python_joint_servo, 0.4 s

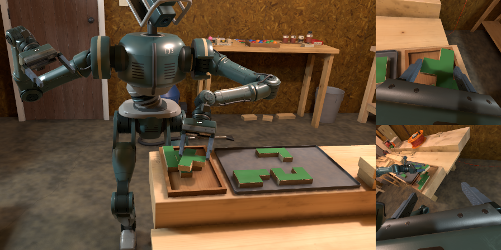R joints -4 61 53 125 -66 89 -3, 343 -338 299, 56 65 -51, 65 -73 -21, 110. L joints 75 47 -87 118 -146 59 64, 531 105 89, 71 -27 -65, -36 -93 0, 78. Torso joints 303. Base. Camera 1476 -99 602, -90 17 -39, 16 99 5
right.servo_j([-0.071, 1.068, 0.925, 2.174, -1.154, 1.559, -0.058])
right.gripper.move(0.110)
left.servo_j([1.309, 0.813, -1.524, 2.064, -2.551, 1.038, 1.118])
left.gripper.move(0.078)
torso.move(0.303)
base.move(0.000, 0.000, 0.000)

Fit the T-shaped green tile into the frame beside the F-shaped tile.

left.servo_j([1.279, 0.527, -1.528, 1.902, -2.703, 1.350, 1.406])
left.gripper.move(0.069)
